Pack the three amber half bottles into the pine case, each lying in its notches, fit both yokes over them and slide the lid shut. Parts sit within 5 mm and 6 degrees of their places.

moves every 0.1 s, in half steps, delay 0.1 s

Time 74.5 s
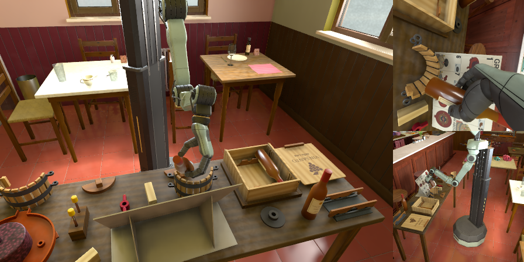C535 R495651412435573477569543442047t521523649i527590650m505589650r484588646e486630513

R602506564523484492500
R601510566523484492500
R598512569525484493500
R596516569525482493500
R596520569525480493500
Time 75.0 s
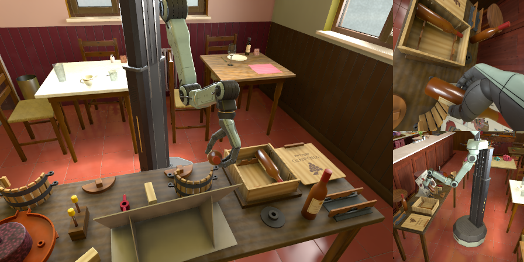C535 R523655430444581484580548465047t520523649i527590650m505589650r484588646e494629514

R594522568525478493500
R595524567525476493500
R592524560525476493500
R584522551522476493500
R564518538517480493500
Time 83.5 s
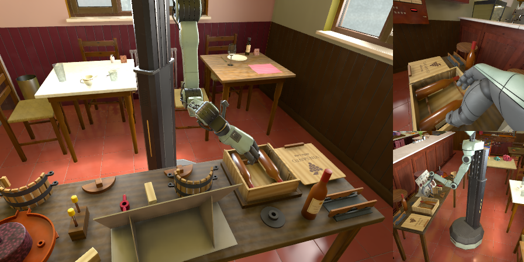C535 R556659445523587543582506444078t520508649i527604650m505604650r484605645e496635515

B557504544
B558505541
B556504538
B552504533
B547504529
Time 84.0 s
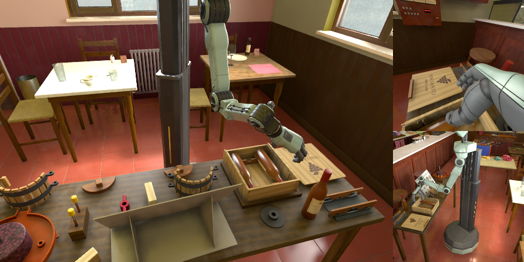C535 R602660449516588546590506457078t520508649i527604650m505604650r484605645e532635510

B540503523
R497498500 B531503515
R496498498 B521503510
B511502503
hold
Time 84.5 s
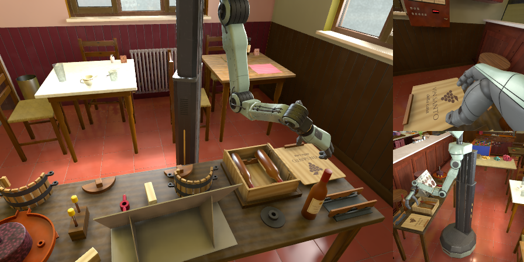C535 R628660454512588547593507464078t520508649i527604650m505604650r484605645e556635509

hold
hold
hold
hold
hold
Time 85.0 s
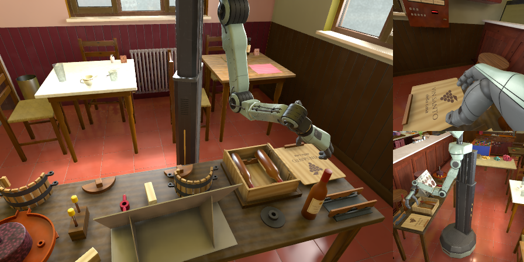C535 R627659453513588547593506463078t520508649i527604650m505604650r484605645e556635508

hold
hold
R491502492502504499500 B500500500
R480504480504512495500
R463508462509522488500
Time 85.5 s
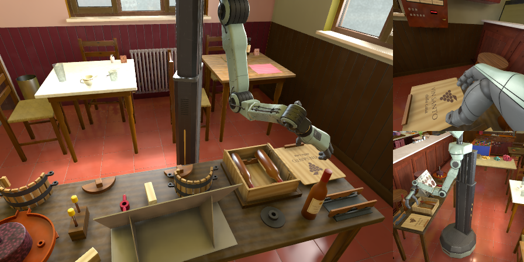C535 R626660452515587547592506461078t520508649i527604650m505604650r484605645e556635508

R446510446512530483500
R431514434514538479500
R427518428514544479500
R425518429514544479500
R425518429514544476500
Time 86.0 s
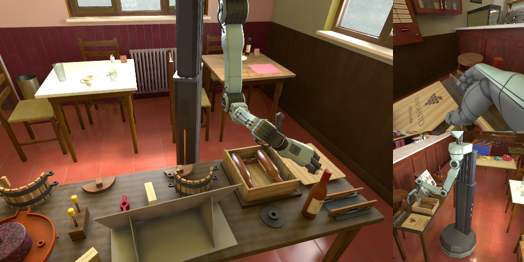C535 R610663435546576547574497433078t520508649i527604650m505604650r484605645e547636509

R431520427514546476500
R439520424514546476500
R456522417514544476500
R474524411514544479500
R494526414512538483500
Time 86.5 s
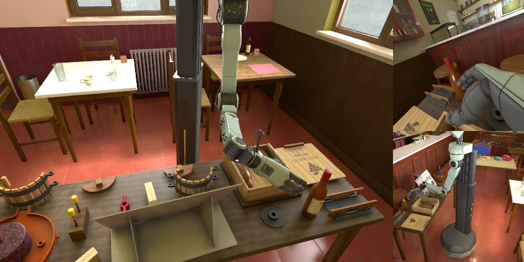C535 R595667412578554530538496408078t520508649i527604650m505604650r484605645e539636508

R509526423509532485500
R513520445507524490500
R511512469504514495500
R507504487502508499500
hold
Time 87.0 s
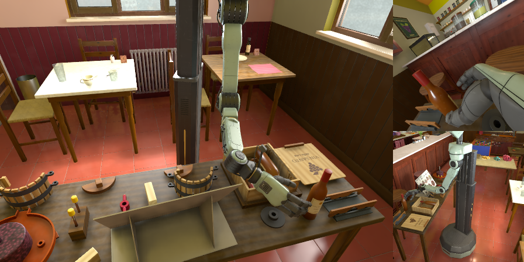C535 R597672396589543515517500401078t520508649i527604650m505604650r484605645e540633501

hold
hold
R507504499t500502500i500499500m500498500r500498500
R514512502m500499500
R525522506498498501500t500510500i500496500m500497500
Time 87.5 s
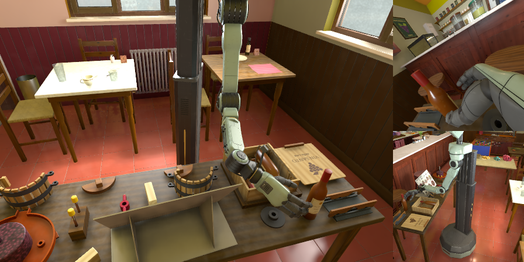C535 R598673396589544514516500401076t520508649i527604650m505604650r484604645e540633501

R537528509t500501500i500499500m500499500
R542530508t500506500i500497500m500497500
R542532508t500496500i500501500m500500499
R539528508t500497500m500501500
R535522506t500499500i500499500m500498500r500498500
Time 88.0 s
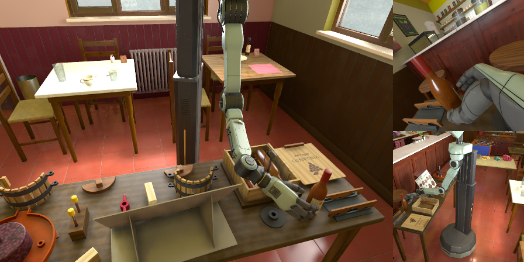C535 R608681398588544515517500401070t520513649i527601650m505601649r484603645e543633501

R528516504t500503500i500499500m500499501r500497500
R522512503t500512499i500494500m500496500
R514508502t500501500i500498500m500499500
R507502502t500506499i500496499m500497499
R504500502t500495500i500501500m500501500
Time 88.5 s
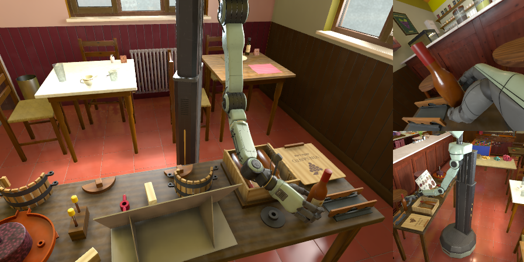C535 R614685399588544515517500401062t520517649i527598650m505599650r484600645e546632499

R501500502m500501500
Rm500501500
Rt500502500i500498500m500498500r500498500
Rt500505500i500495500m500495500r500495500
Rr500495500
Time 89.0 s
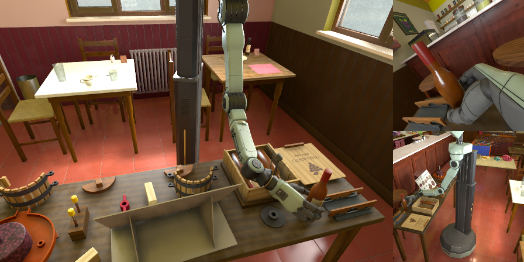C535 R615685399588544515517500401064t520515649i527598650m505598650r484599645e546632500

Rt500504500i500495500m500495500r500495500
Rt500504500i500495500m500495500r500495500
Ri500494500m500495500r500495500
Rt500503500i500499500m500495500r500495500
Rt500506499i500496499m500499499r500494500
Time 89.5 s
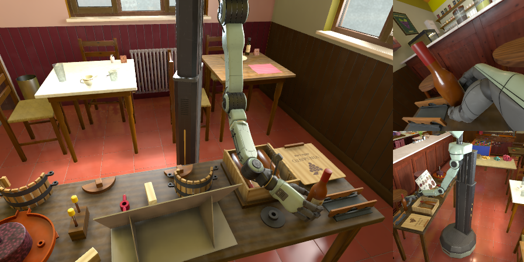C535 R615685399588544515517500401052t520520649i527591650m505591650r484591645e546632500

Rt501521496i500488498m500496499
Rt503535491i499480496m500491498
Rt503538489i499478495m500489497r500495499
Rt503539489i499476494m500487497r500494499
hold
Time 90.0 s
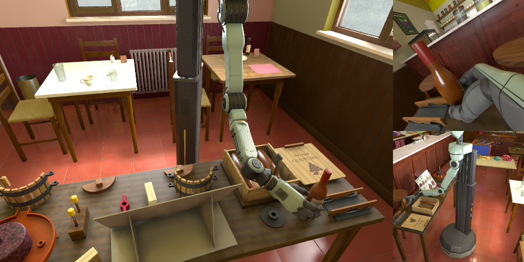C535 R615685399588544515517500401048t520523648i527590650m505590650r484586645e546632500

hold
Rt503539488r501495499
hold
R500492500
R500484500
R500466500499500498500
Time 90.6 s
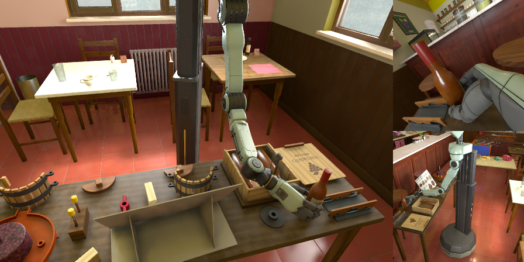C535 R615684399588544515517500401047t520523648i527589650m505590650r484585645e546633500

R498450501497498500500
R492442509491494505500
R485444517485486509500
R478456524477478513500
R472466532469472516500
